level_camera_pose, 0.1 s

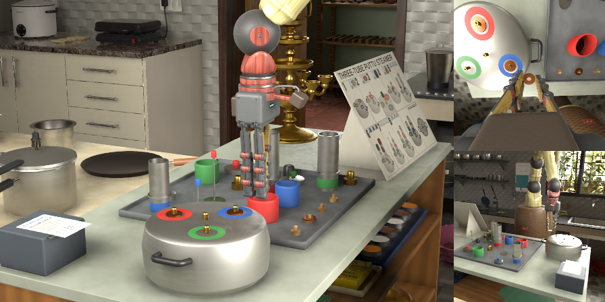R 55 426 1332, 2 100 1, 44 -1 90, 27. Base. Camera 571, 0 26 96, 100 1 0
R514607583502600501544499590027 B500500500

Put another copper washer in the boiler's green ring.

R506604572501600500544500590019
